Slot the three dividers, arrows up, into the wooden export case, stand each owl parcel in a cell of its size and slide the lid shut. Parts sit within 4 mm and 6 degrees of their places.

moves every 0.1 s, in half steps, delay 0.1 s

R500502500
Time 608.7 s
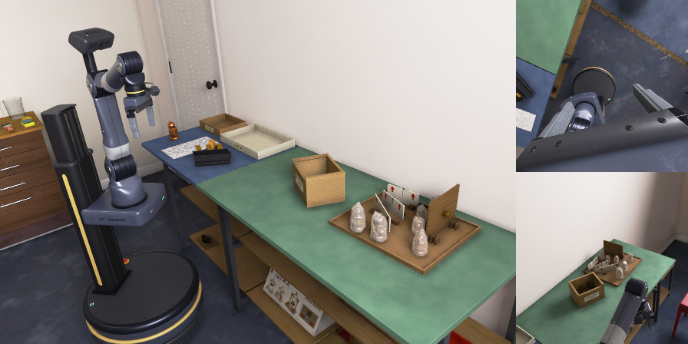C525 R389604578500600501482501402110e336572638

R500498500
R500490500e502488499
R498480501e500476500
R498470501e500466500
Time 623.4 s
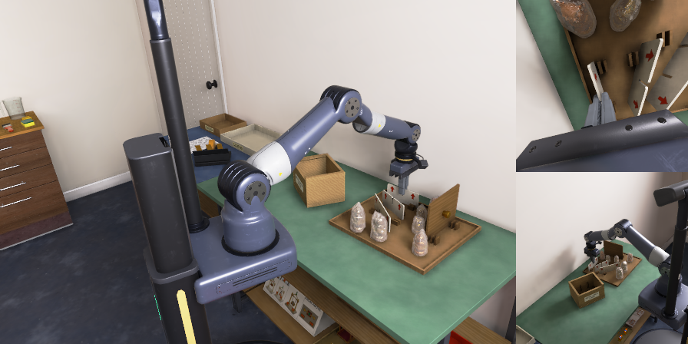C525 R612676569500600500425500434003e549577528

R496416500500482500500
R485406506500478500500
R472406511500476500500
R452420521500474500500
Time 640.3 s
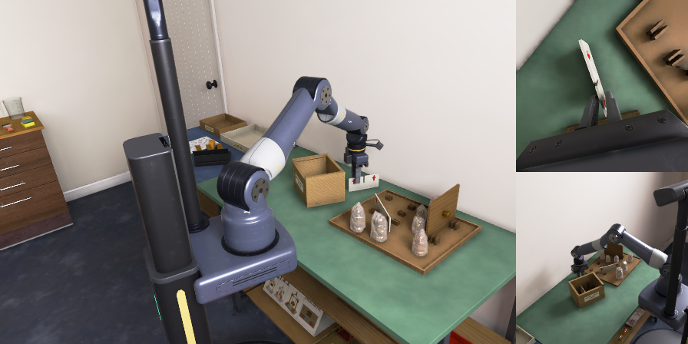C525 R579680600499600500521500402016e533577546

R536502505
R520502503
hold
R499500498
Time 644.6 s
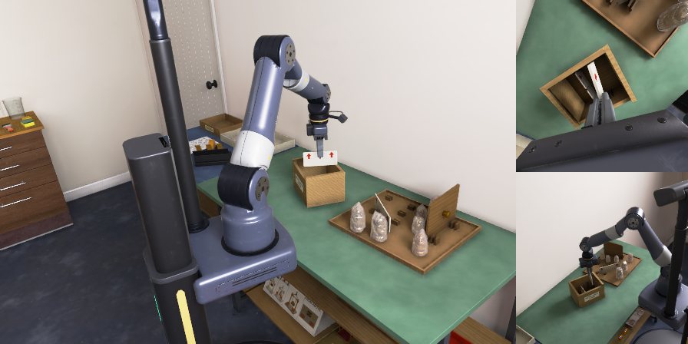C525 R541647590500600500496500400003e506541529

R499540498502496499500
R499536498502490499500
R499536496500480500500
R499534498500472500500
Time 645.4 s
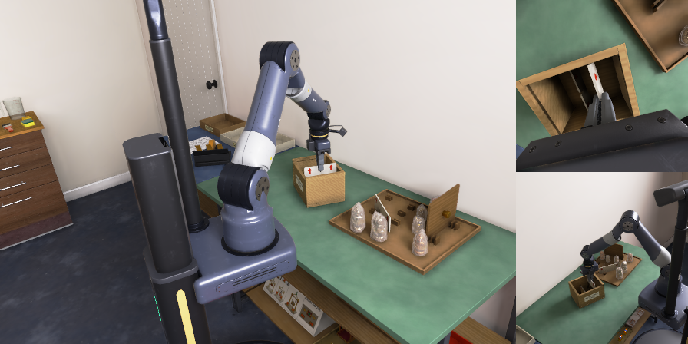C525 R541660590500600500520500402003e509546535

R499522498500500500500
R499524496
R499528498
R499534498
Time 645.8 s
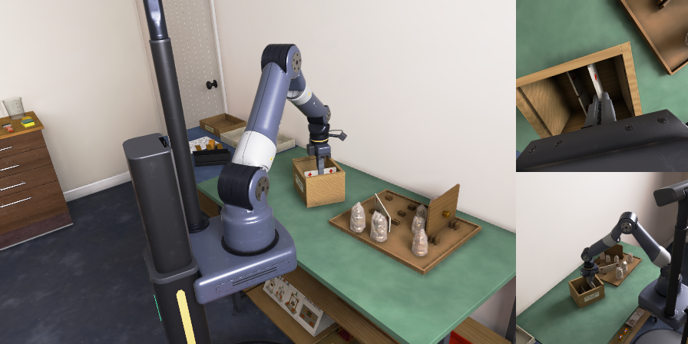C525 R541666590500600500520500402003e511549537

R499538498
R499540498
R499540498
R499534498
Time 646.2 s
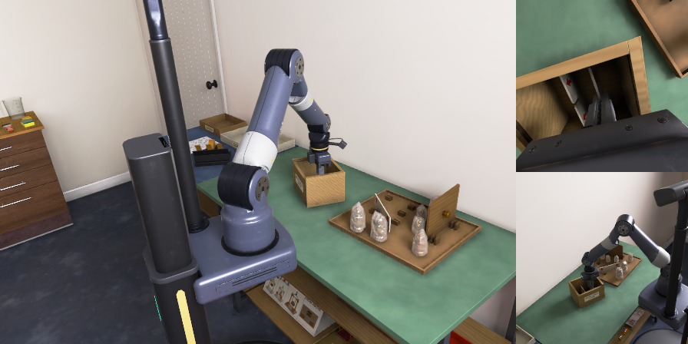C525 R541674590500600500520500402003e513553541

R499524498
R499516498
R499508498
hold
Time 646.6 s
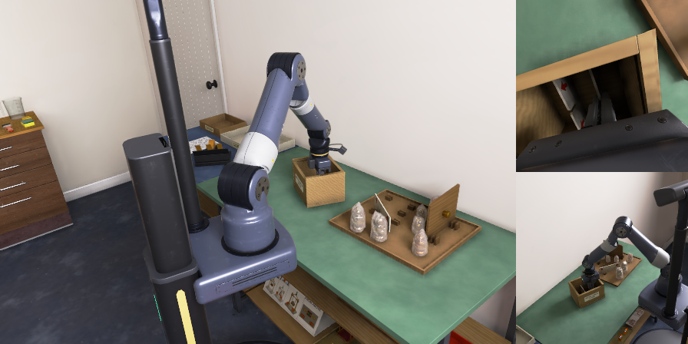C525 R541677590500600500520500402003e514555542

hold
R499504498500500500512
R499502498
R499500498
hold
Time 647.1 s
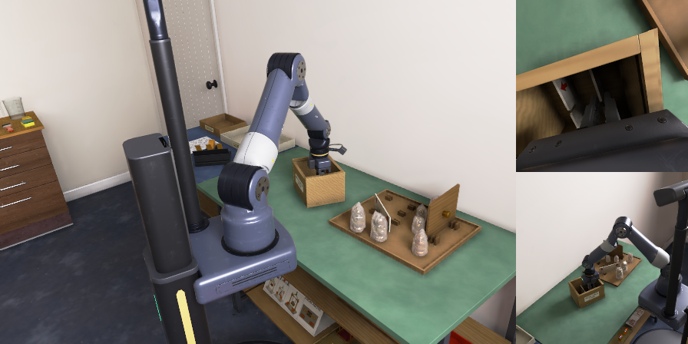C525 R541678590500600500520500402015e514555543

hold
hold
R501480497
R501456497500498500500
R500438496500492500500
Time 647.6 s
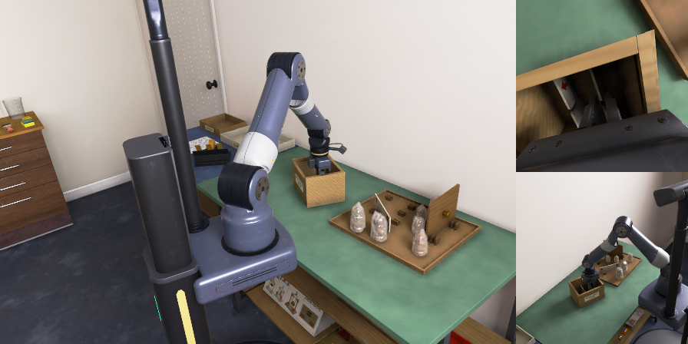C525 R541674590500600500520500402015e513552540

R502428493500482500500
R508432488500472500500
R514440482500466500513
R522450474500464500500
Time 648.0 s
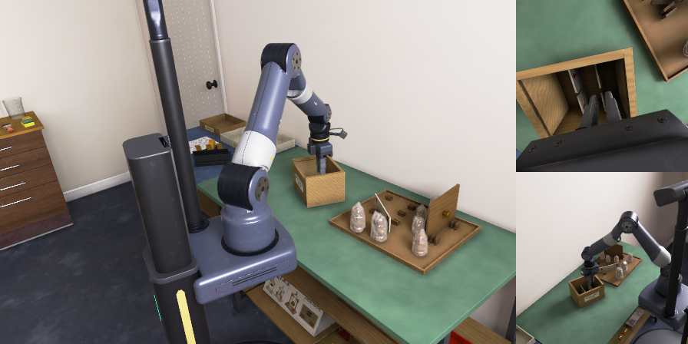C525 R542659588500600500536500407015e510545533

R530460467500464500500
R541468456500462500500
R546476448500462500500
R555486442499464498500
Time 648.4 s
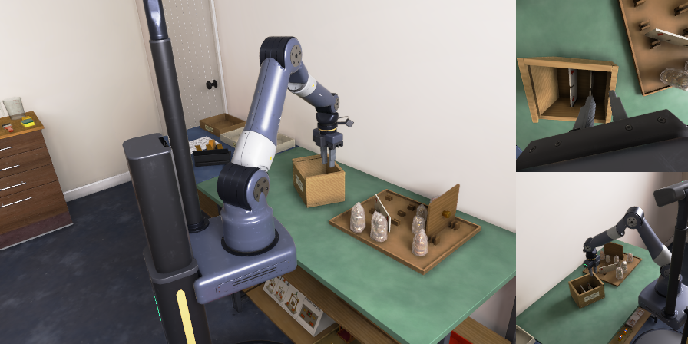C525 R550651580500600501561501420028e511541525

R561492436499462498500
R564498433498462501500
R562502433498464501500
R560502434499462498500
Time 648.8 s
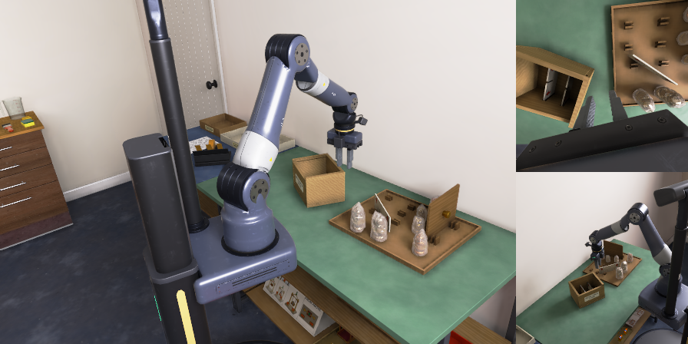C525 R563649567499600500581501441028e517540519

R559500437499462498500
R560502434499462498500
R557506437499464498500
R553514443500462500500
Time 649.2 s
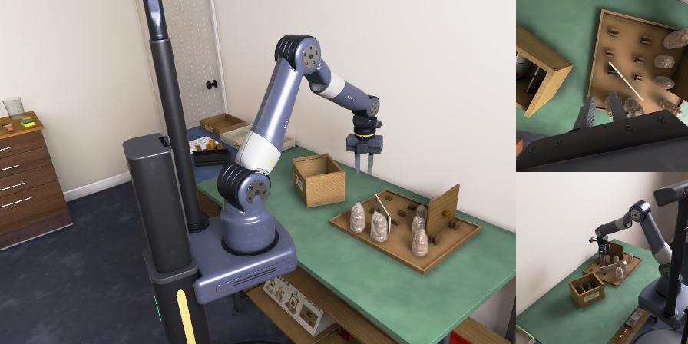C525 R577649553500600500594500466028e523541513

R544526453500462500500
R532540466499464498500
R521548477499468498500
R508544488499476498500
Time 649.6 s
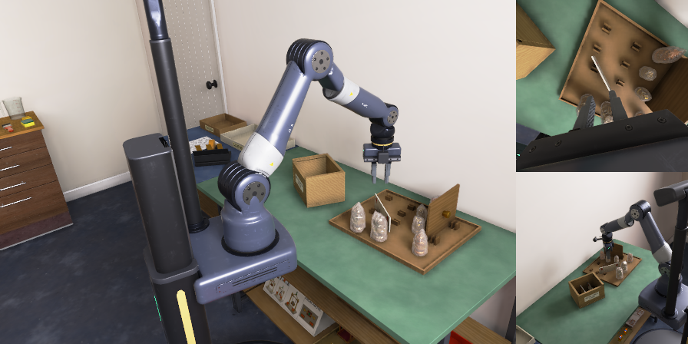C525 R586656544500600501600500493028e530545512

R502534495500484500500
R499518498500492500500
hold
hold
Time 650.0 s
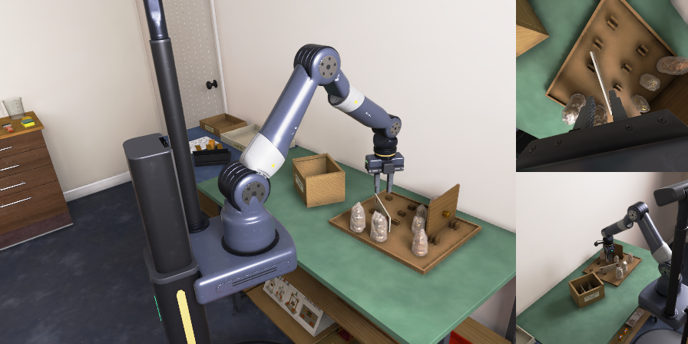C525 R587662543500600500600500504028e532547512

hold
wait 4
R499516498
R499530498
R499540498
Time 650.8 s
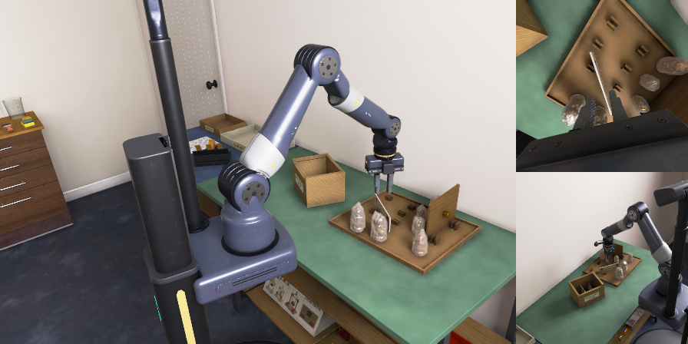C525 R587664543500600500600500504028e534549513

R499546498
R499548498
R499548498
R499540498
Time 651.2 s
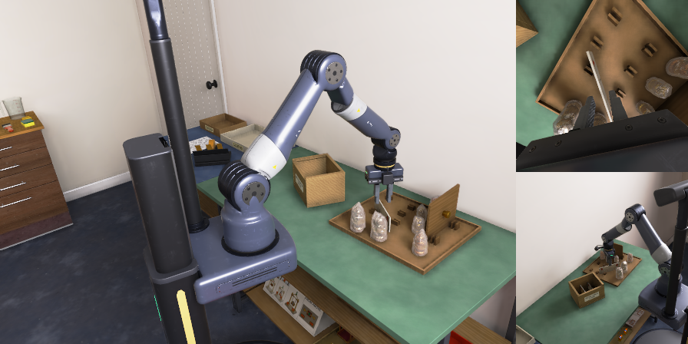C525 R587674543500600500600500504028e538554516

R497530499500500500472
R499516498
R500506500
hold
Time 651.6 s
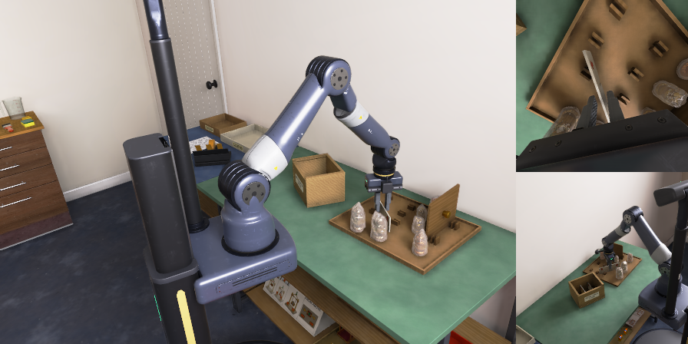C525 R587679543500600500600500504012e540556517

R497502499
hold
hold
R499480498
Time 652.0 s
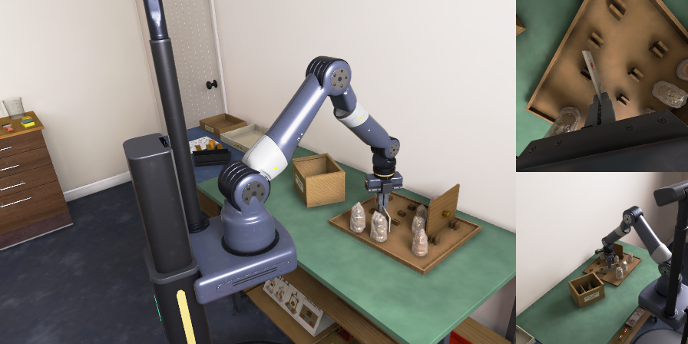C525 R587679543500600500600500504003e540556517

R499456498
R499430498
R496412500500502500500
R488402509
